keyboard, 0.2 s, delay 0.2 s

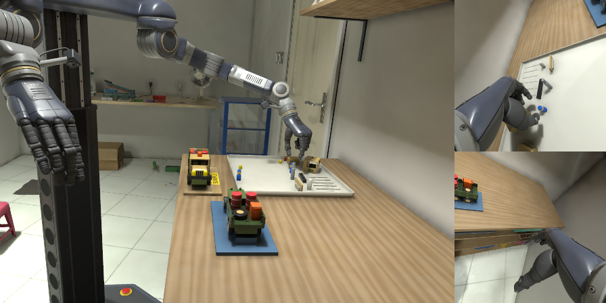R -269 184 520, 0 100 0, 80 0 -60, 96, tips 15 -12 123, 21 106 124, 4 106 125, -13 107 122, -28 104 102. L 260 314 1148, 0 100 0, -59 0 81, 21, tips 15 -22 124, 15 -72 125, 6 -44 74, -10 -40 66, -22 -40 59. Base. Camera 387, 2 27 96, 100 -6 0

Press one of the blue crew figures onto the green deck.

L> a1
